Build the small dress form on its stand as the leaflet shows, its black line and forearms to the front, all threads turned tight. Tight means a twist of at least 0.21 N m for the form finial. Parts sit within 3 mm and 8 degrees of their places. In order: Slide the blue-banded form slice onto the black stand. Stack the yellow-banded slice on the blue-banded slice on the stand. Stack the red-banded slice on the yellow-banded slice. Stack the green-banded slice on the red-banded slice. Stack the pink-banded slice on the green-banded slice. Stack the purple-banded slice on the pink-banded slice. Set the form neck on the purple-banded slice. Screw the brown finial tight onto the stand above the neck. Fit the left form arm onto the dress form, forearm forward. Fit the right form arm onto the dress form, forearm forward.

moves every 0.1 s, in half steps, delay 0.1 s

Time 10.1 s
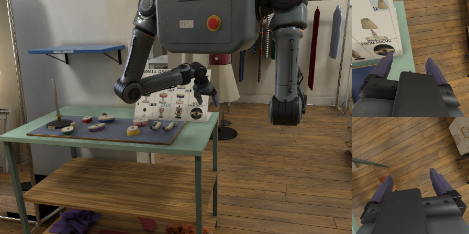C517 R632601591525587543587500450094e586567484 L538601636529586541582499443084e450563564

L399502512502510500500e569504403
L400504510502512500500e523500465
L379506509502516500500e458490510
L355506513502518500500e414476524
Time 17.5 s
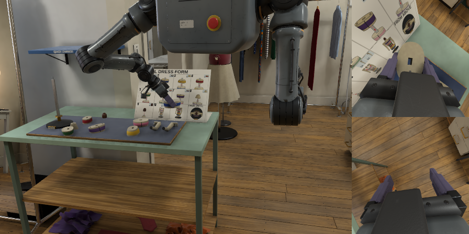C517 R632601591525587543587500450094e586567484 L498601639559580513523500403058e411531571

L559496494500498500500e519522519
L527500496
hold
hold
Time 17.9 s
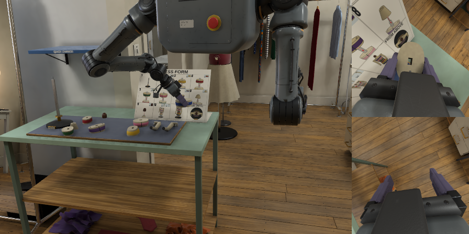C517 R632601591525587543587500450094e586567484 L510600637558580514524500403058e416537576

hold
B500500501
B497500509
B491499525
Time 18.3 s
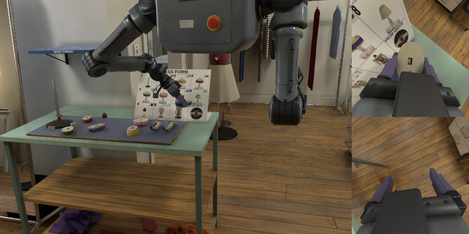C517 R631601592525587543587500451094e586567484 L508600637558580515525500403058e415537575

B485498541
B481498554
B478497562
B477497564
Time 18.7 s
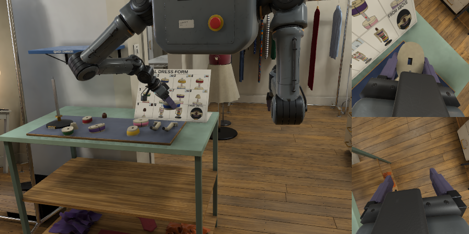C517 R616601599518587547594500465094e589567486 L488600625555580524540500408058e406536549

B479497560
B482498551
B487498538
B493499521
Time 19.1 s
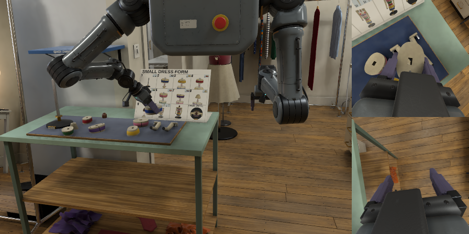C517 R600601604510587549598500481094e591567488 L469601609551580532554500416058e400536521

hold
hold
hold
hold
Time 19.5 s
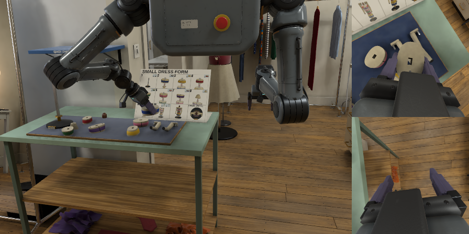C517 R599601605510587549598500482094e591567489 L469600608550580533555500416058e400537519

hold
hold
hold
L491494509501494498500
L478486520505486496500
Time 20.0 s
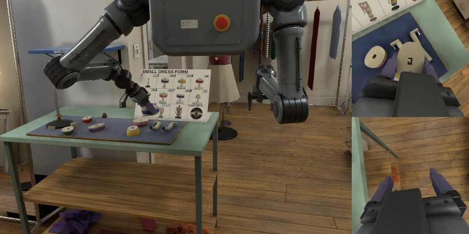C517 R599601604509587549598500482094e591567488 L468600608550580533555500417058e400536519

L458472537507476490500
L442462551511466488500
L426456560514458487500
L417452563515454488500
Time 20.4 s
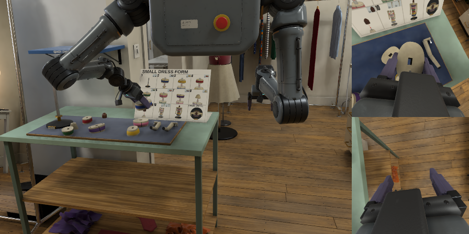C517 R599601604509587549598500482094e591567488 L455592619546572552575499434058e402537512

L412450560515452492500
L409450558514450494500
L409452554513450496500
L409454549511452497500
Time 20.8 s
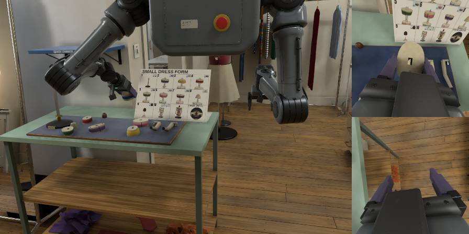C517 R599601604509587549598500482094e591567488 L436581633526563573594500466058e407540507

L406456546508452497500
L404458542507452499500
L403458535506452501500
L401460530504452502500
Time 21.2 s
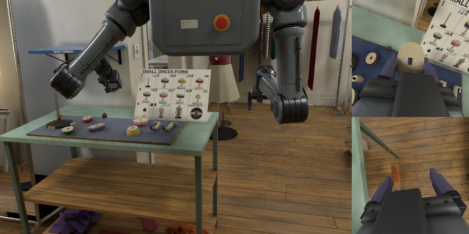C517 R599601604509587549598500482094e591567488 L414572642499559581600499502058e409544510

L400462527500452500500
L399462524497452501500
L398464519496450500500
L400464515494450499500
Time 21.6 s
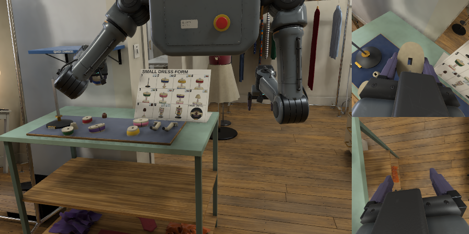C517 R599601604509587549598500482094e591567488 L395565647473559576594499534058e408545517

L400466511493452496500e489494569
L398466505491452495500e491494577
L398468501489452494500e502498587
L399470499489452492500
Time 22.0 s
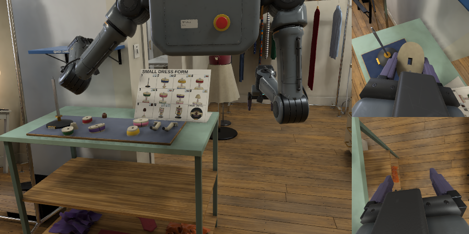C517 R599601604509587549598500482094e591567488 L372557649450565558575499566058e407544532

L399472495490452488500
L401472491490452486500
L409474489490456486500
L421478488491462486500
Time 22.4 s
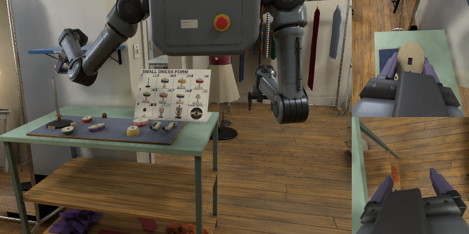C517 R599601604510587549598500482094e591567488 L350551648441574532546499589058e408542552

L442486490495472488500
L465490493497482492500
L486496497497492496500
hold
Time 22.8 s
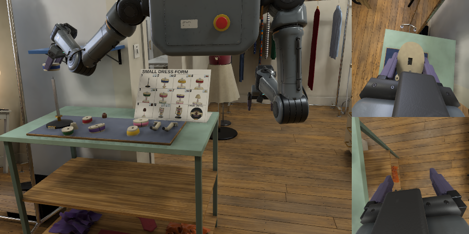C517 R599601604509587549598500482094e591567488 L338549646442580518529499596058e406533563

L500498500
hold
hold
hold
L499500502
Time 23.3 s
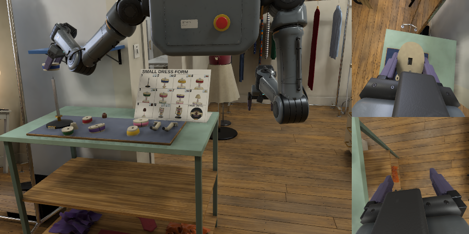C517 R599601604509587549598500482094e591567488 L338548646442580517529500596058e406533563

L501500503
hold
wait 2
L498508499
L499518497
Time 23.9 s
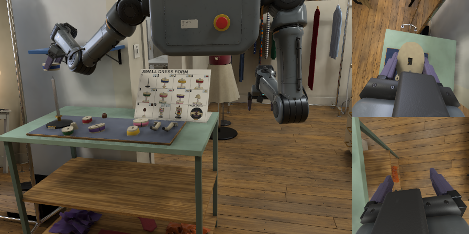C517 R599601604509587549598500482094e591567488 L338549647442580517529500596058e406533563

L499530497
L498538499
L498536499
L500532500
